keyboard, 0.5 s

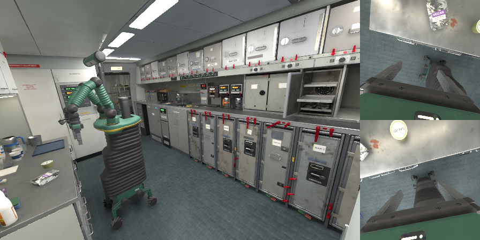R -1064 435 1296, 0 100 0, -63 0 77, 110. L -836 394 1048, -1 100 -2, -65 1 76, 110. Base. Camera 1557, -2 26 97, 100 7 0

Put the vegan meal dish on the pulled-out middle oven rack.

L> a76 f54 s33 k10 q11 j7
